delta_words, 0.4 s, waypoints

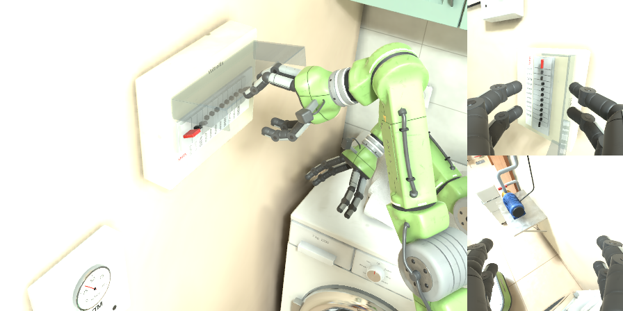R 262 996 1153, -66 66 -36, -43 7 90, 126, tips 18 -74 147, 18 74 147, -18 74 147, -18 -74 147. L 67 577 899, -75 52 41, -45 -86 26, 59, tips 18 38 147, 18 -37 146, -18 -38 147, -18 38 147. Camera 2103, 1 61 80, 100 -2 0

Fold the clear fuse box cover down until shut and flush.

R left 1 down 1 L left 26 down 16 away 18 tipnear 3 cw 1 tipright 6 close 1i500500500m500500500r500500500
